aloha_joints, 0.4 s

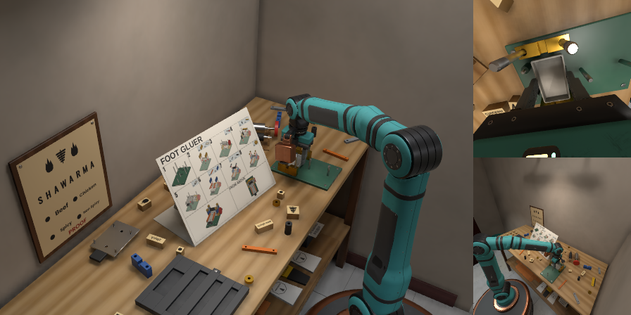R joints 35 -1 112 -1 69 -125, 520 -326 39, 0 -1 -100, -100 0 0, 56. Base. Camera -43 1081 1110, 41 -70 -58, -86 -51 2
[0.613, -0.025, 1.955, -0.010, 1.203, -2.183, 0.50, 0.000, 0.000, 0.000]

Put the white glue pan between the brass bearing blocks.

[0.614, -0.023, 1.964, -0.010, 1.194, -2.184, 0.48, 0.000, 0.000, 0.000]
